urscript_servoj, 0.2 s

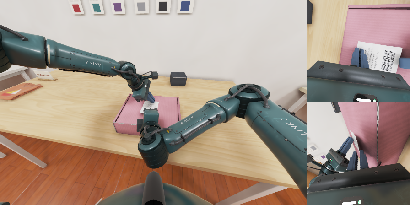R joints 88 11 -104 127 14 -106 23, 434 22 878, 93 10 -34, -35 6 -93, 9. L joints 120 20 -128 90 -52 35 -55, 541 8 872, 24 -47 -85, -92 15 -35, 3. Torso joints 248. Base. Head 0 38. Camera 115 0 1189, 79 0 -62, 0 -100 0
servoj([1.5314, 0.1958, -1.8194, 2.2202, 0.2392, -1.8417, 0.4022]) # right
rq_move(235) # right
servoj([2.0913, 0.3502, -2.2345, 1.5749, -0.9023, 0.6117, -0.9612]) # left
rq_move(248) # left
set_torso([0.248])
set_base([0.000, 0.000, 0.0000])
set_head([-0.0005, 0.6630])

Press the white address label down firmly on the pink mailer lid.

servoj([1.5297, 0.1879, -1.8114, 2.2468, 0.2455, -1.8775, 0.4054]) # right
rq_move(233) # right
servoj([2.0870, 0.3478, -2.2364, 1.5729, -0.9033, 0.6104, -0.9616]) # left
rq_move(240) # left
set_head([-0.0005, 0.6657])
